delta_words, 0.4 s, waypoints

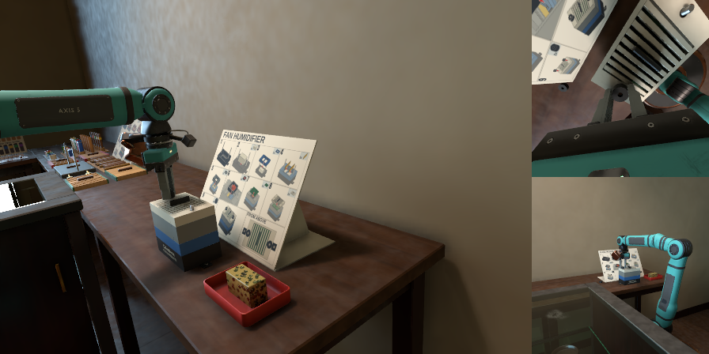R -278 258 853, 0 100 0, -6 0 -100, 26. Camera 407, -3 27 96, 100 10 0

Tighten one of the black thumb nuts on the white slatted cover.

R right 1 cw 59 close 26
